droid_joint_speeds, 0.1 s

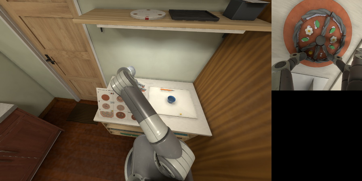R joints -49 61 -39 79 18 62 62, 657 250 911, 3 -10 -99, 28 -95 11, 66, tips 0 -45 172, 30 122 159, 0 44 176, -30 124 157. Torso joints 839. Base. Camera 16 164 1703, 63 6 -77, 10 -100 0

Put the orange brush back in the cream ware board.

[0.08, -0.04, -0.04, 0.01, -0.08, 0.03, -0.08, 0.54, 0.000, 0.000, 0.000, 0.000, 0.000, 0.000, 0.000, 0.000, 0.000, 0.000, 0.000, 0.000, 0.000, 0.000, 0.000, 0.00]
